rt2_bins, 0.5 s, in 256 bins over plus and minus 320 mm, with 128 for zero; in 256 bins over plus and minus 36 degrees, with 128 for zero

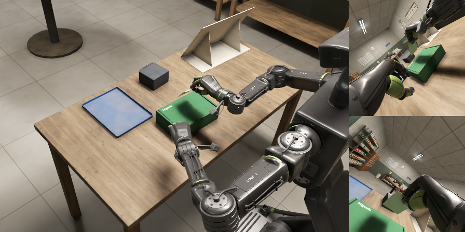R 570 40 1009, 79 -6 -61, 61 0 79, 0, tips 16 39 124, 21 51 125, 4 50 124, -12 46 121, -28 49 109. L 440 254 949, 36 -30 -88, -68 56 -47, 32, tips 15 -22 125, 21 -68 126, 4 -70 125, -13 -69 121, -28 -75 109. Base. Camera -120 967 1921, 47 -55 -69, -73 -68 5

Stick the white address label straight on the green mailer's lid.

0 129 133 118 122 128 132 255 128 128 128 128 128 128 128 128 128 128 128 128 128 128 128 166 105 126 125 125 82 189 128 126 128 128 128 128 128 129 128 128 129 128 128 130 128 128 128 128
